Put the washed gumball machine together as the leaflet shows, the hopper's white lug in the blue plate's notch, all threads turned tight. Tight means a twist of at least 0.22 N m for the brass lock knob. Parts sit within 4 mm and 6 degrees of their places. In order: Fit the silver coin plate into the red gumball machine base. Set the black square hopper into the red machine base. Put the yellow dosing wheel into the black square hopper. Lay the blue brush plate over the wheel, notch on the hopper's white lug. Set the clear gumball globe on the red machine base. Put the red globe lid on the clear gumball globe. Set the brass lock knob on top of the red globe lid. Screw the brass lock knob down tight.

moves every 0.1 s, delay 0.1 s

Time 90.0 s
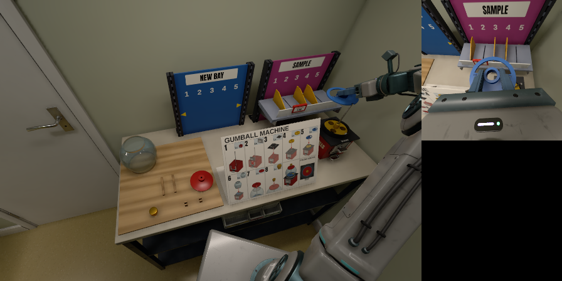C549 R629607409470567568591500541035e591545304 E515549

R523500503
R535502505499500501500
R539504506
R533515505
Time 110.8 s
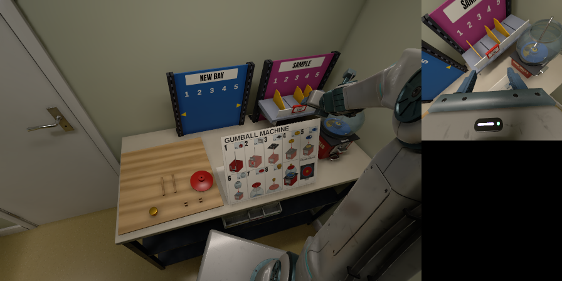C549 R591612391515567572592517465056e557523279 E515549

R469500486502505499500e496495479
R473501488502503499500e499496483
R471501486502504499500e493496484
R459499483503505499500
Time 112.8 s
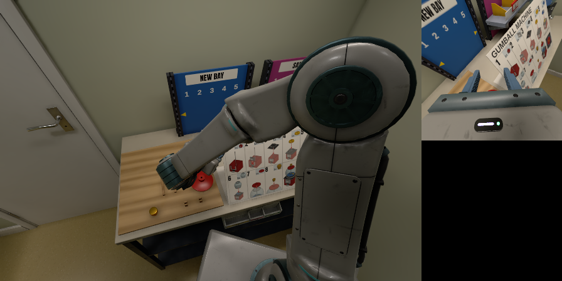C549 R501632352539556573584512447054e535532301 E515549

R479555497492487498500e484534547
R481556497492487498500e486538547
R483554497492488499500e487539542
R485549498493490499500e487536534
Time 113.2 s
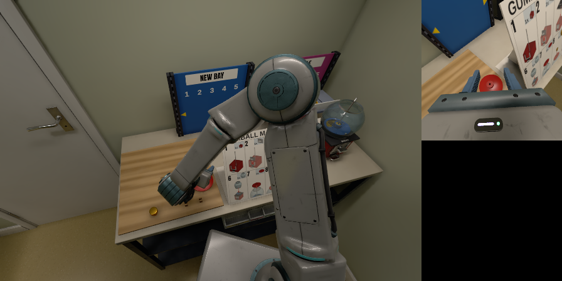C549 R493655350527563572592504462054e529547320 E515549

R487541498494491499500
R489532498495493499500
R493522498497495499500
R497511499
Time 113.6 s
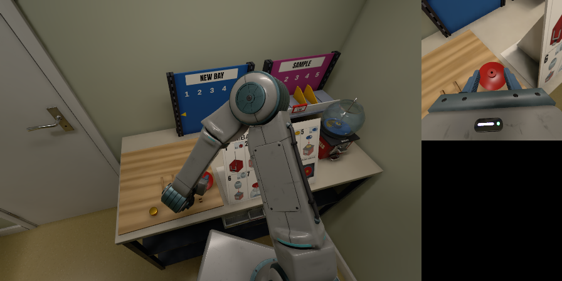C549 R489669350521568570596500471054e524558328 E515549

hold
hold
hold
hold
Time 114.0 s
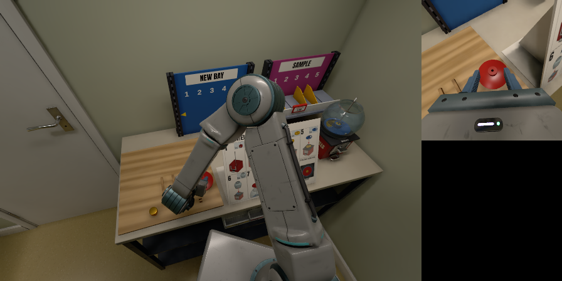C549 R488670350521568570596500472054e523558329 E515549

R501508503500500501492
R503516507
R503520510
R503518509
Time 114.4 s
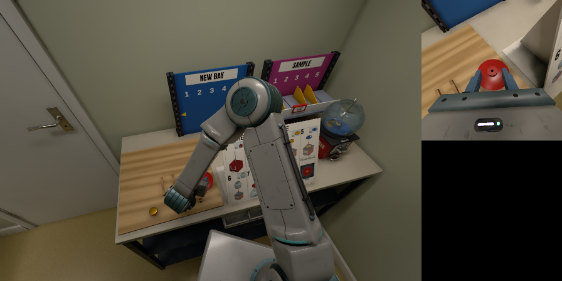C549 R489675352520568570596500472046e523563332 E515549

R503514508
R503512507
R502510507
R502508506
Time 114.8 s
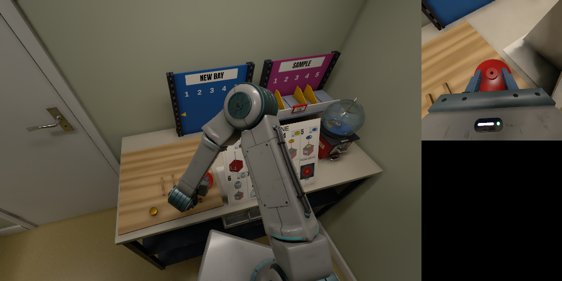C549 R490681355520568570596501472046e523567335 E515549

R502504504
R501501502
hold
R500500500499499500460
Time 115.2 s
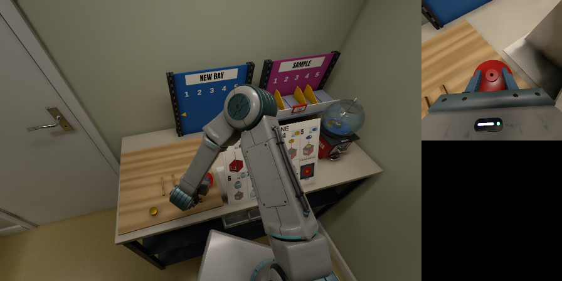C549 R490682356520568570596501472046e523568335 E515549

R500500500499499500460
R500500500500500500461
hold
hold
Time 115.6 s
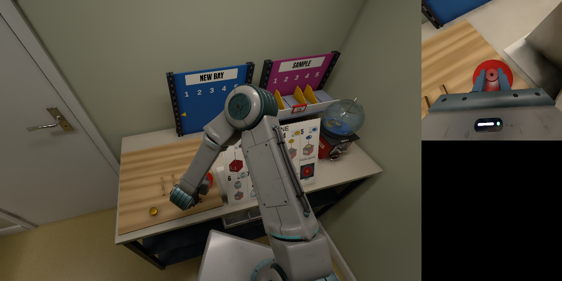C549 R490682356520568570596500472026e523568335 E515549

hold
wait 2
R500490499
R500479500
R501470504500501500500
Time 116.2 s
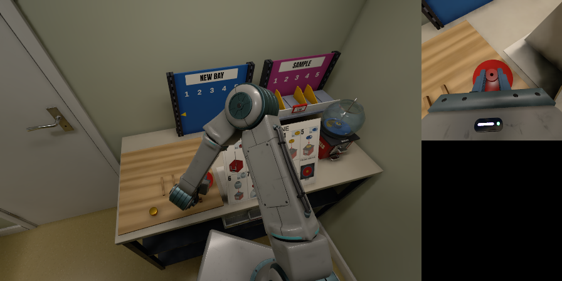C549 R490678356520569570596500472026e525564333 E515549

R501466509499502499500e516473485
R501461518497503498500
R500458525496503498500
R501455528496504498500
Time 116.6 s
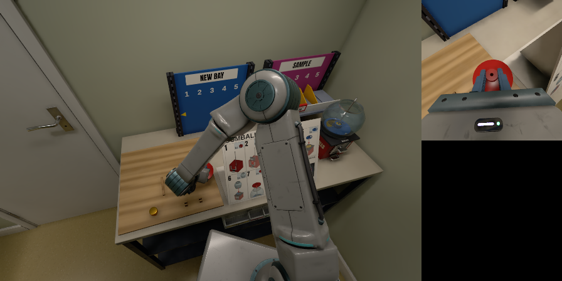C549 R491663363524571567595497469026e532552326 E515549

R502454529496505498500
R504454530496505498500e516482485
R507455530496504498500e516487488
R515457530495505497500
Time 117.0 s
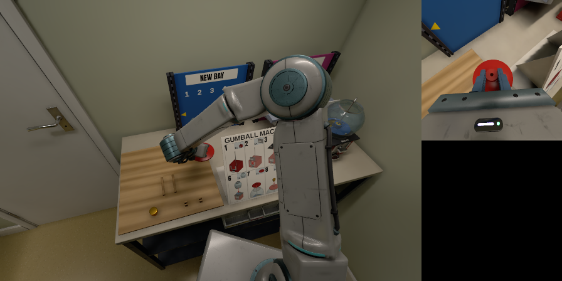C549 R492644375531574560592492463026e539544319 E515549

R523460529495505497500
R532465527496504498500
R540470524498503498500
R546476521499502498500
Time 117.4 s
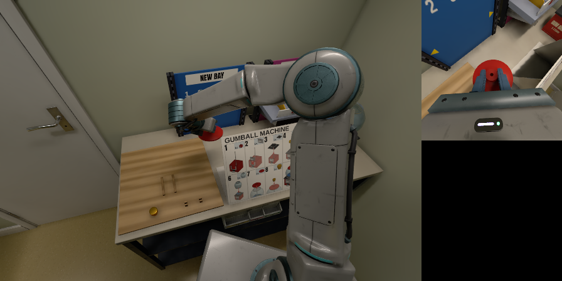C549 R504630387537576553590486458026e547540314 E515549

R549481519499502498500
R551486517499502498500e524493488
R553489514e524494488
R554490513499502499500
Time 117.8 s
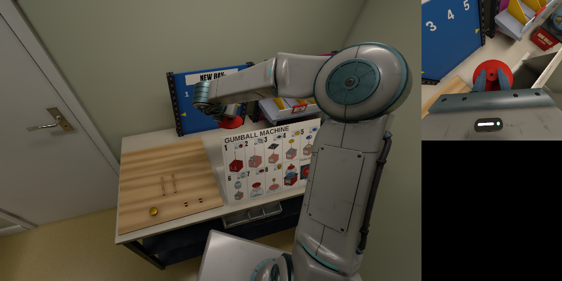C549 R525624394540576551588484456026e557536309 E515549

R554491512499502499500
R554491513499502498500
R554491512
R554490511499502498500
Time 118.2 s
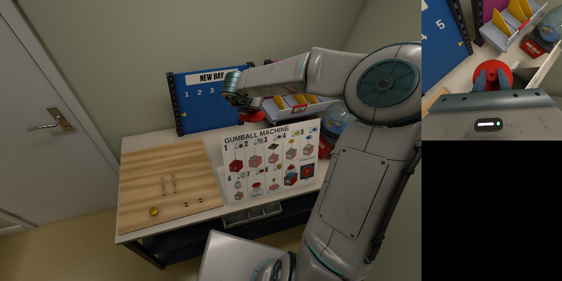C549 R547620400542576549587482454026e564535304 E515549

R554491510
R554490510499502499500e521502493
R555490509499502499500
R555489508501502500500
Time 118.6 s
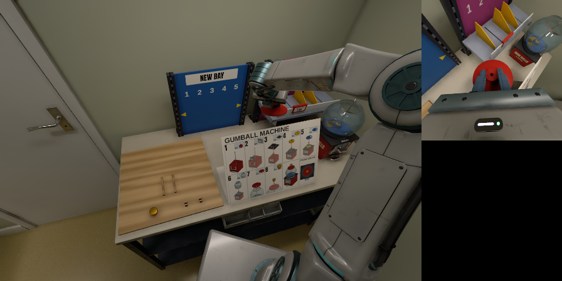C549 R573616405545577546585480452026e572535301 E515549

R554490507504502501500
R554488505506503501500
R554488504506503502500
R554488504507503503500
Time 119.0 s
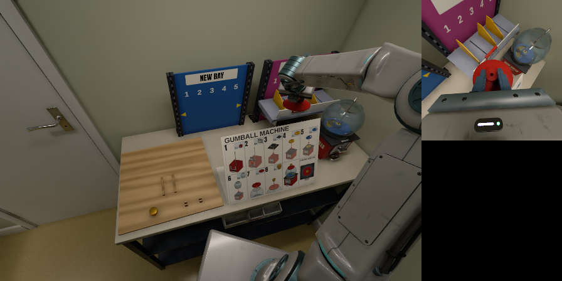C549 R592612407545574550584485448026e579535297 E515549

R554488502507502503500
R554488501507502502500e521504488
R553487501507503502500
R549489501506503502500
